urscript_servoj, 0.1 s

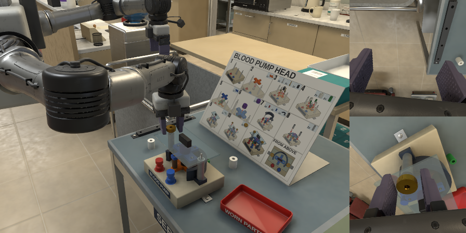R joints 110 73 -118 120 91 -80 144, 418 -377 137, 0 0 -100, 99 -15 0, 37. L joints 97 14 -84 89 96 -98 75, 520 -8 250, 0 0 -100, 0 -100 0, 94. Torso joints 323. Base. Camera 155 -1045 563, 33 81 -48, 92 -38 -1
servoj([1.9256, 1.2754, -2.0518, 2.1001, 1.5884, -1.4030, 2.5170]) # right
rq_move(155) # right
servoj([1.6846, 0.2474, -1.4675, 1.5483, 1.6807, -1.7046, 1.3147]) # left
rq_move(0) # left
set_torso([0.323])
set_base([0.000, 0.000, 0.0000])

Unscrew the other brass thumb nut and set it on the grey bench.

servoj([1.9061, 1.2791, -2.0280, 2.1027, 1.5807, -1.4097, 2.9003]) # right
rq_move(255) # right
set_base([0.000, 0.000, 0.0002])
